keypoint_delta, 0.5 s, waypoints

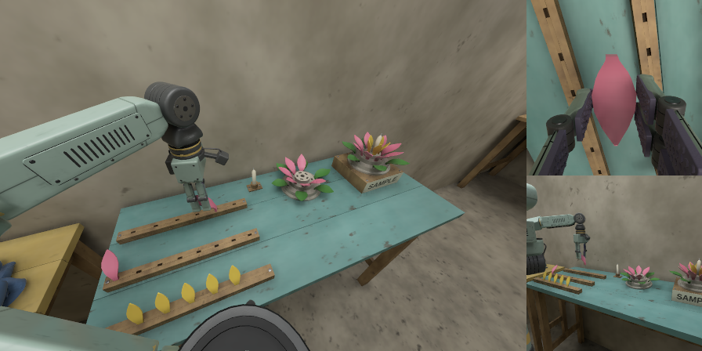R -165 355 317, -1 100 -2, 15 -2 -99, 37. Base. Camera 1349, 0 65 76, 100 0 0

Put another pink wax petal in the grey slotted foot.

R626500570469501466547499534 B499500500
